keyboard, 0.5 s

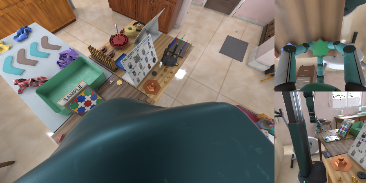R -368 799 -220, 0 100 0, 32 0 -95, 48, tips 0 -33 152, 28 16 151, -28 16 152. Base. Camera 820, 0 91 41, 100 0 0

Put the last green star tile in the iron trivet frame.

> d7 r28 w52 q1 x15
